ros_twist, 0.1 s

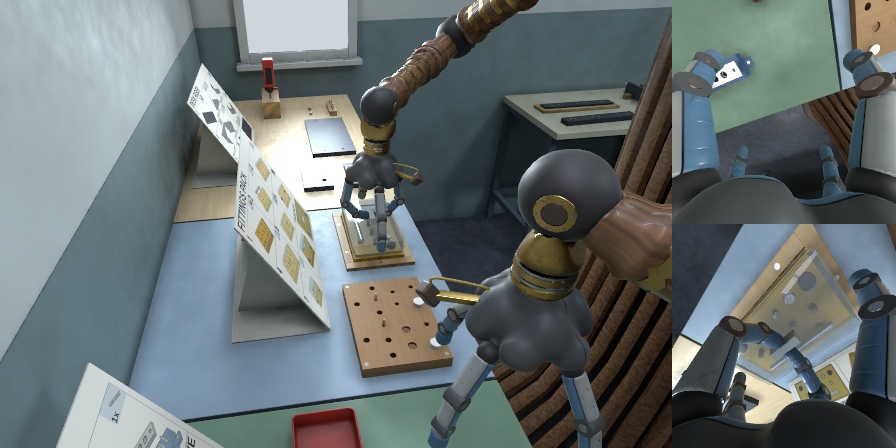R 446 -358 62, 4 -1 -100, 99 -15 4, 8, tips 0 -14 163, 116 0 177, 0 14 162, -116 0 177. L 491 238 183, 0 0 -100, 26 -97 0, 195, tips 0 110 179, 110 0 179, 0 -110 179, -110 0 179. Base. Camera 785 516 672, -23 -80 -56, -96 29 -2

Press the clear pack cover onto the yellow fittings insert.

right_twist: {linear: {x: -0.007, y: 0.006, z: -0.021}, angular: {x: 0.00, y: 0.00, z: 0.00}}
right_gripper: {position: 0.000}
right_thumb: {thumb_x: 0.000, thumb_y: -0.047, thumb_z: 0.034}
right_index: {index_x: 0.000, index_y: 0.000, index_z: 0.000}
right_middle: {middle_x: -0.001, middle_y: 0.073, middle_z: 0.056}
right_ring: {ring_x: 0.000, ring_y: 0.000, ring_z: 0.000}
left_twist: {linear: {x: 0.000, y: 0.000, z: 0.000}, angular: {x: 0.00, y: 0.00, z: 0.00}}
left_gripper: {position: 0.195}
left_thumb: {thumb_x: 0.000, thumb_y: 0.000, thumb_z: 0.000}
left_index: {index_x: 0.000, index_y: 0.000, index_z: 0.000}
left_middle: {middle_x: 0.000, middle_y: 0.000, middle_z: 0.000}
left_ring: {ring_x: 0.000, ring_y: 0.000, ring_z: 0.000}
cmd_vel: {linear: {x: 0.000, y: 0.000}, angular: {z: 0.00}}
